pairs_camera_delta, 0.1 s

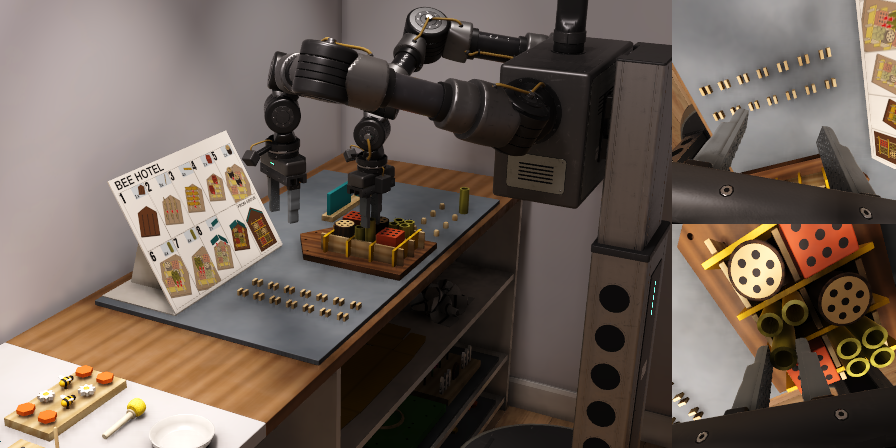R 78 -8 2261, 0 93 37, 68 -26 68, 24. L -107 -26 2045, 0 93 37, -53 -31 79, 68. Base. Camera 1681, 0 -93 -36

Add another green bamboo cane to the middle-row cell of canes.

R: position x=+0 y=+19 z=+6 rotation rx=+0.0 ry=+0.0 rz=+0.1 grip=-6 | L: position x=+0 y=+0 z=+0 rotation rx=+0.1 ry=+0.0 rz=+0.0
